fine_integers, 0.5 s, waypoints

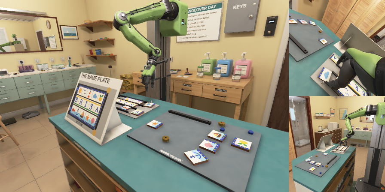R 174 -464 122, 0 -2 -100, 23 -97 2, 42, tips 15 7 124, 15 86 125, 6 43 74, -10 40 66. Base. Camera 771 -1142 367, -65 69 -32, 73 68 -3
17403,-46386,12164,31011,3674,-63,4213,1512,748,12422,1502,8582,12536,640,4339,7397,-982,4047,6557,0,0,0

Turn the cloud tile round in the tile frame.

17479,-46561,5970,31046,3729,21,4335,1424,685,12421,1451,8587,12538,641,4349,7357,-984,4046,6567,-12,0,4
